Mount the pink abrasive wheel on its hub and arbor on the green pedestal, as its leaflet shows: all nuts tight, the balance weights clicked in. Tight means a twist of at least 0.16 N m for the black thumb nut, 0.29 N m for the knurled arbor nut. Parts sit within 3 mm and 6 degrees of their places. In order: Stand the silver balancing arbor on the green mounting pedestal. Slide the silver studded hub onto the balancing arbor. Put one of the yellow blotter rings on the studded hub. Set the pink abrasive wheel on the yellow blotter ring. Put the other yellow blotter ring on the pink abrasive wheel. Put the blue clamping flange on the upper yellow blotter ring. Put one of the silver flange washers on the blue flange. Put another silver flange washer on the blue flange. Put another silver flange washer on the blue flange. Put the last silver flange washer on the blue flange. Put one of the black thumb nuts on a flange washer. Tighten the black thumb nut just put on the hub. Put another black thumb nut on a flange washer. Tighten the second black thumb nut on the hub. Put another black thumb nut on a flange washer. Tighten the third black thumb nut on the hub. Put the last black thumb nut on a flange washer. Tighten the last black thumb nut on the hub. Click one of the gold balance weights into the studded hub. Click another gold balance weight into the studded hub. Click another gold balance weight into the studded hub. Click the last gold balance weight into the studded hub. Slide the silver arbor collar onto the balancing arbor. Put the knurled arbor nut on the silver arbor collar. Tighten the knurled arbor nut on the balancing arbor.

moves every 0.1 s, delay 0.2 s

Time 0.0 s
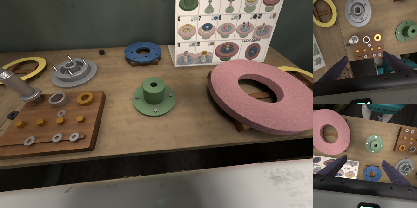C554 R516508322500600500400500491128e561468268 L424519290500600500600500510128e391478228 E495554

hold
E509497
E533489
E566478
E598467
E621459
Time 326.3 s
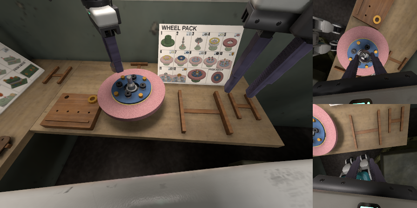C554 R548550292500600500594500467035e617493265 L467566336500600500447500585043e412509287 E495554

L502530500
L499523500
L500513500
hold
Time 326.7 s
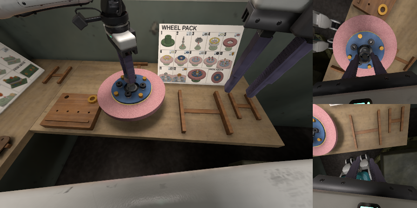C554 R548550292500600500594500467035e617493264 L474580337500600500446500584043e415514289 E495554

hold
hold
L499502499
L499505499499500500500
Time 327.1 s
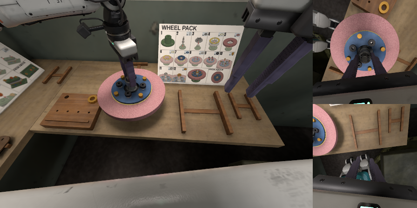C554 R548550292500600500594500467035e617493265 L474583337500600500446500584043e415516290 E495554

L499507500
L500507500
L500504500
hold
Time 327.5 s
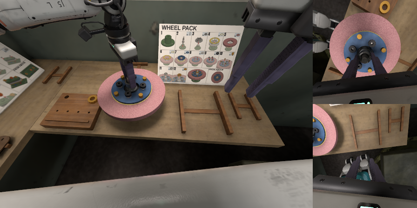C554 R548550292500600500594500467035e617493264 L473586336500600499446501584043e415517290 E495554

hold
L500503500
L499506500
L499508500
L499507500
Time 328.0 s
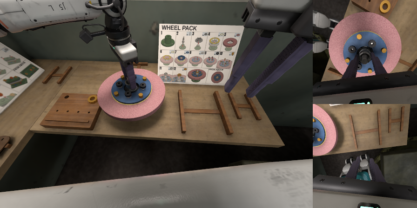C554 R548550292500600500594500467035e617493265 L473587336500600499446501584043e415517290 E495554

L499504500
hold
hold
L499501501500500500510
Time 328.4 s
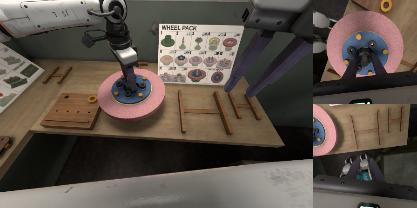C554 R548550292500600500594500467035e617493265 L473590337500600499446501584043e414519290 E495554

L499501501500500500509
hold
hold
hold
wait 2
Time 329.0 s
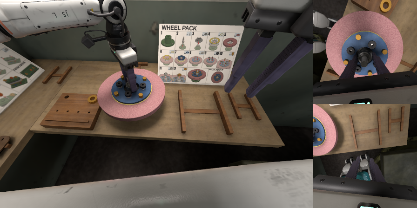C554 R548550292500600500594500467035e617493264 L473590337500600499446501584052e414519290 E495554

hold
L500487500
L497475500500500500508
L480475500500499500500
L461482500500498500500
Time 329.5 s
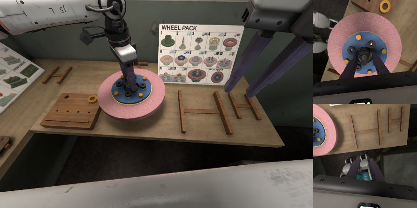C554 R548550292500600500594500467035e617493264 L473586337500600499446501584052e414518290 E495554

L451489500500497500500
L448495501500497501500
L448499501500497501500
L448501500500496500500e472502481
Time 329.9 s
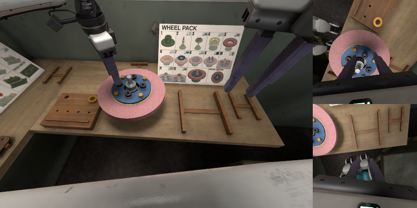C554 R548550292500600500594500467035e617493264 L455579337501600500443500582060e404515285 E495554

L448504500499496500500e475503481
L449509501499496501500e478506482
L456520501500496501500
L465531501500496500500
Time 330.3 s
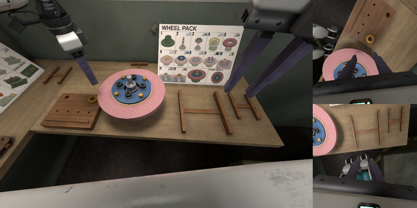C554 R548550292500600500594500467035e617494265 L432581337501600500439501579060e391517276 E495554

L480541500500497500500
L494545500500497501500
L501538500
L501527500
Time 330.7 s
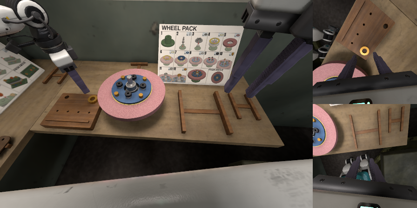C554 R548551292500600500594500467035e617494265 L419596337500600499434501576060e385523271 E495554

L500514500
L500504500
hold
hold
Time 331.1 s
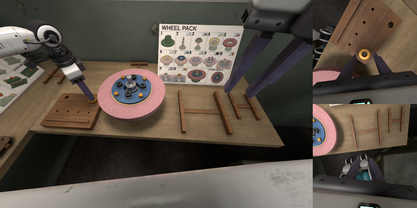C554 R548551292500600500594500467035e617494265 L419606337500600499434500575060e385528272 E495554

L501509500501499500500
L501519499
L500521499
L501518500
L501510500
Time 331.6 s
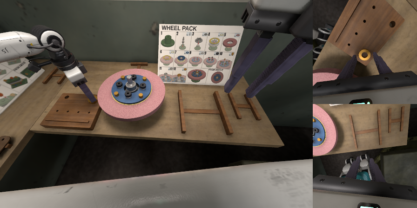C554 R548551292500600500594500467035e617493265 L420610337500600500433500574060e384530272 E495554

L500503500
hold
L500500500500500500460
L500500500500500500460
L500500500500500500460
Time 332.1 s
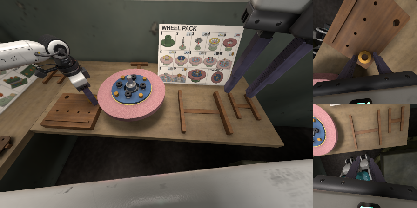C554 R548551292500600500594500467035e617494265 L420615337500600500433500574060e385532273 E495554

hold
L500500500500500500460
L500500500500500500490
L500500500500500500490
L500500500500500500490
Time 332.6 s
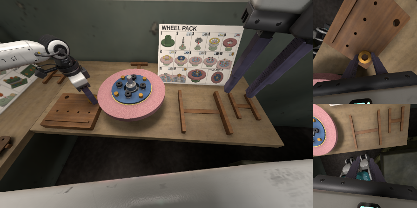C554 R548551292500600500594500467035e617493265 L420615337500600500433500574046e385532273 E495554

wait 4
L500487500500497500500
L500474500500493500500e498487496
L500461500500485500500e499480496
L500453499500475500500
L500449500500468500500
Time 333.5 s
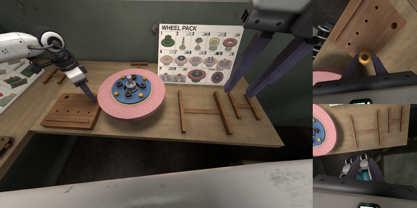C554 R548551292500600500594500467035e617494265 L420607337500600500427500568046e384530272 E495554

L501450500500465500500
L505454500500464500500
L511459500500463500500
L519467500500462500500
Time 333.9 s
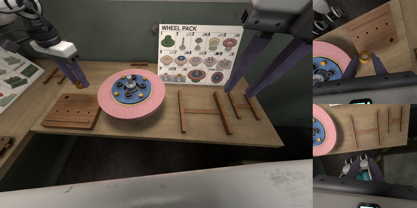C554 R548551292500600500594500467035e617494265 L420585337500600501403500525046e385521270 E495554

L526474499500462500500e515481507
L532480499500463500500e518482509
L538486500500463500500e521486512
L544492500500462500500e524488514
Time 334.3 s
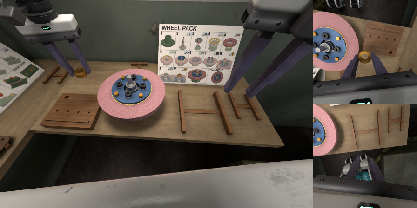C554 R548550292500600500594500467035e617493265 L430571336500600501405500467046e390512272 E495554

L547497500500462499500e526489515
L549499500500464499500
L548501499500464500500
L547504500500465500500
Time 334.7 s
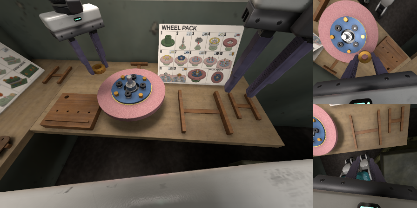C554 R548550292500600500594500467035e617493264 L450568336500600500439500421046e400506278 E495554

L543506500500469499500
L532509499501477499500
L520511499501484500500
L510508500500492500500
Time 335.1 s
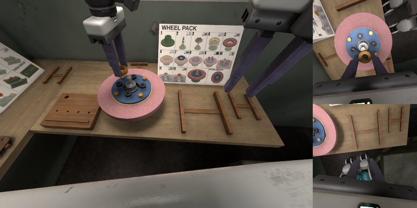C554 R548550292500600500594500467035e617493264 L469570336500600500483500401046e414503285 E495554

hold
L500500500500500499500
hold
L500500500
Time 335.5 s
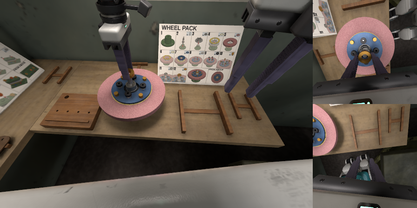C554 R548550292500600500594500467035e617493264 L473573336500600500494500400046e418504286 E495554

L501503500
L501507500
L500510500
L500510500
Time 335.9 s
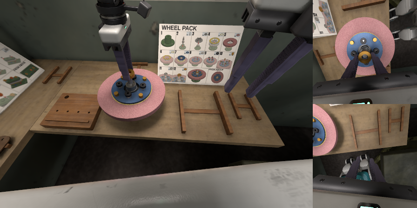C554 R548550292500600500594500467035e617493265 L474574336500600500494500400046e417504286 E495554

hold
L500501500
hold
hold
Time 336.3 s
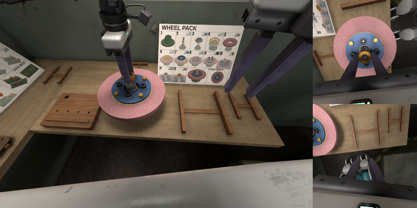C554 R548550292500600500594500467035e617493265 L474578336500600500494500400046e417506287 E495554

L500503500
L500507500
L499509500
L499509500
L500509500
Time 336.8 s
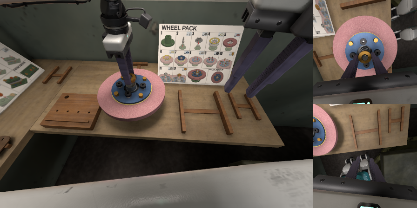C554 R548550292500600500594500467035e617493264 L474580336500600500494500400046e417507287 E495554

L500508500
L500505500
hold
hold
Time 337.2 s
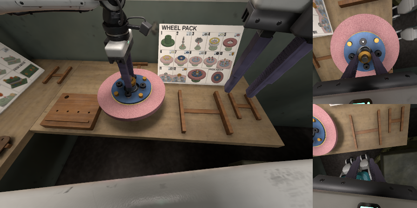C554 R548550292500600500594500467035e617493265 L473584336500600500494500400046e417508288 E495554

hold
L500501500500524500500
L501501500500549500500
L500501499500557500500
L500501499500557500500e499505502
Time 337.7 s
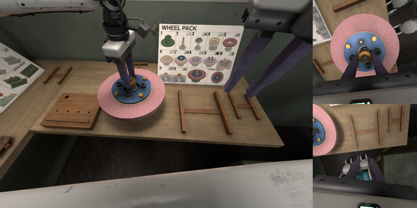C554 R548550292500600500594500467035e617493265 L473584336500600500468500405046e416509288 E495554

L500501499499557500500
L500501499500557500500
L500500499500558500500
L500500499500558500500
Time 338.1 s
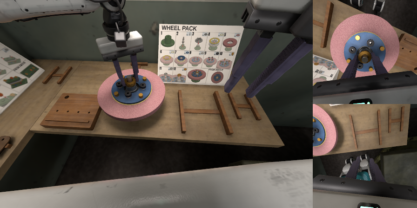C554 R548550292500600500594500467035e617493265 L473584336500600500407500464046e415512289 E495554

L500500499500557500500
L500500499500557500500
L500500499500557500500
L499500499500557500500e500502501
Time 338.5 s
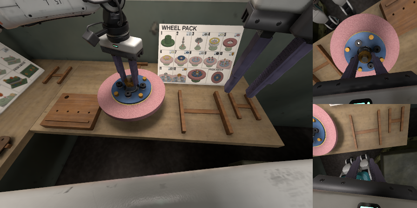C554 R548550292500600500594500467035e617493264 L473584336500600500413500549046e414516290 E495554

L499500499500558500500
L499500499500558500500
L499500500500557500500
L499500500500557500500
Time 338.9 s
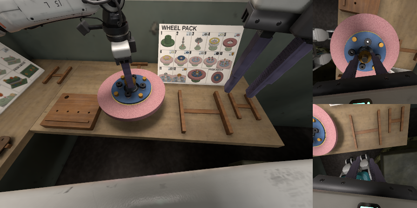C554 R548550292500600500594500467035e617493264 L473584336500600500484500599046e414518290 E495554

L499500500500557500500
L499500500500557500500
L499500500500557500500
L500500500500557500500
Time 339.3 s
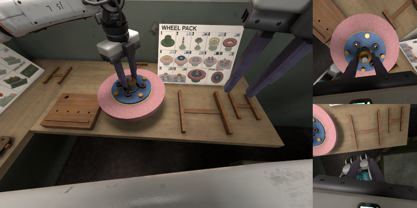C554 R548550292500600500594500467035e617493264 L473584336500600500566500575046e413521291 E495554

L500500500500557500500e500501500
L500500500500558500500
L500500501500558500500
L500500501500553500510
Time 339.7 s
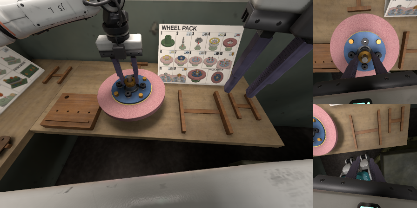C554 R548550292500600500594500467035e617493264 L473584336500600500600500497046e414523291 E495554

L500500501500532500500
L500500501500511500500
hold
hold
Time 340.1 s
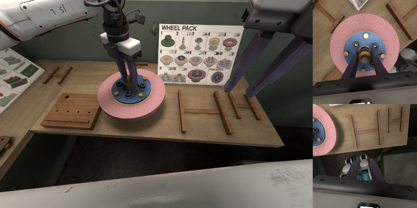C554 R548550292500600500594500467035e617493265 L473584336500600500579500439046e414524291 E495554

hold
L500500499500496500500
L500500499500475500500
L500500499500453500500
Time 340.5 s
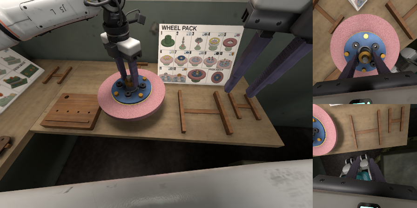C554 R548550292500600500594500467035e617493265 L473584337500600500579500439056e414524291 E495554

L500500499500445500500
L500500500500443500500e500494499
L500500500500442500500
L500500500500443500500
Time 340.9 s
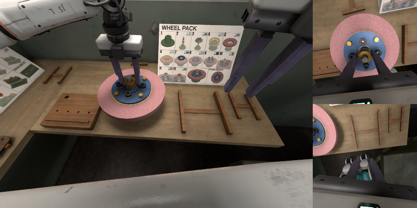C554 R548550292500600500594500467035e617493265 L473584336500600500600500504056e414524291 E495554

L500500500500443500500
L500500500500443500500
L500500500500443500500e500493498
L500500500501443500500
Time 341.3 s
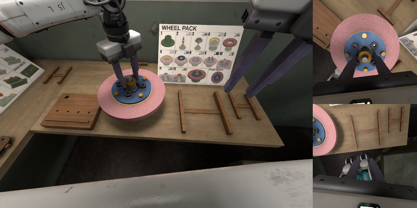C554 R548551292500600500594500467035e617493265 L473584336500600500560500580056e414522291 E495554

L500500500501443500500
L500500500500443499500
L500500500500442499500
L500500500500442500500
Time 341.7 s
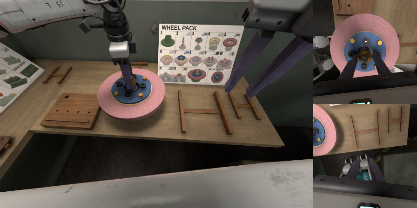C554 R548550292500600500594500467035e617493265 L473584336500600500476499597056e414519290 E495554

L500500500500443500500
L500500500500443500500e501491498
L500500500500443500500
L500500500500443500500
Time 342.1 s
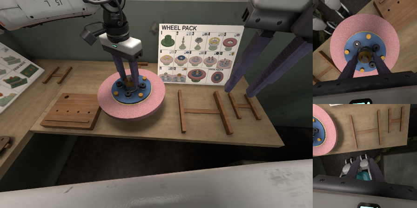C554 R548550292500600500594500467035e617493265 L473584336500600500409500542056e414517290 E495554

L500500499500443500500
L500500500500443500500
L500500500500443500500
L500500500500443500500e504490498
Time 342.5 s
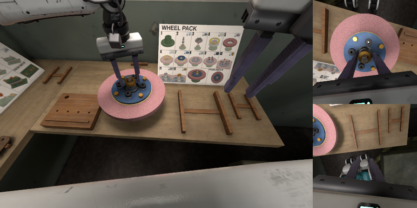C554 R548551292500600500594500467035e617493265 L473584336500600500410500457056e415514289 E495554

L500500500500443500500
L500500500500443500500
L500499500500443500500
L500500500499447500460
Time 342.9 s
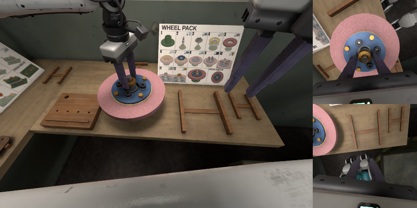C554 R548550292500600500594500467035e617493265 L473584336500600500477500403056e416510288 E495554

L500500500500467500460
L500500500500489500460
L500500500500499500460
L500500500500500500490
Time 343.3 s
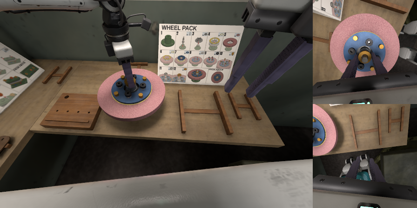C554 R548550292500600500594500467035e617493265 L473584336500600500538500407046e417507287 E495554

L500500500499500500490
L500500500500500500490
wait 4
L500500500500525500500
L500500500500550500500
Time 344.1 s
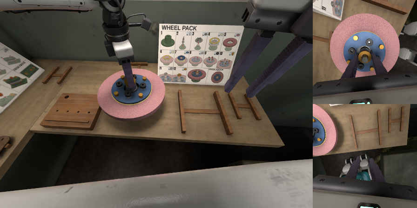C554 R548550292500600500594500467035e617493265 L473584336500600500538500408046e417507287 E495554

L500500500500557500500
L500500499500557500500
L500500499500557500500e499505502
L500500499500557500500
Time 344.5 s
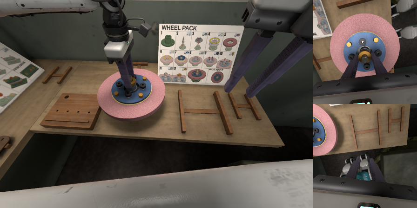C554 R548550292500600500594500467035e617493264 L473584336500600500479500402046e416510288 E495554

L500500499500557500500
L500500499500557500500
L500500499500558500500
L500500499500558500500
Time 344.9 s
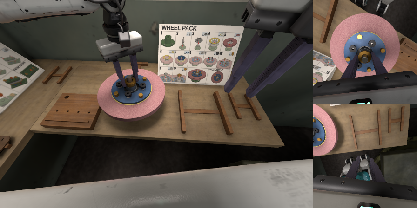C554 R548550292500600500594500467035e617493264 L473584336500600500411500454046e415513289 E495554

L500500499500557500500
L500500499500557500500
L500500499500557500500
L500500500500557500500e501501501
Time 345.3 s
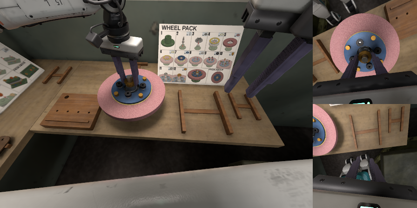C554 R548550292500600500594500467035e617493264 L473584336500600500408500539046e414517290 E495554

L500500500500557500500
L500500500500558500500
L500500500500558500500
L500500500500557500500
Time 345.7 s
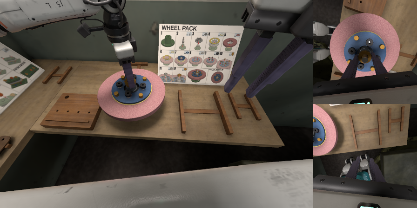C554 R548550292500600500594500467035e617493265 L473584336500600500472500596046e414518290 E495554

L500500500500557500500
L500500500500557500500
L500500500500557500500
L500500500500557500500
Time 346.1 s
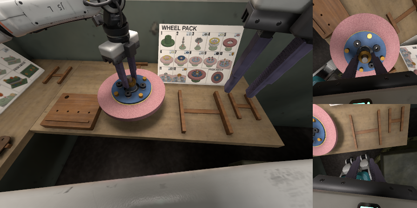C554 R548550292500600500594500467035e617493265 L473585336500600500557500582046e414521291 E495554

L500500500500557500500
L500500500500558500500e500501500
L500500500500558500500
L500500500500553500510
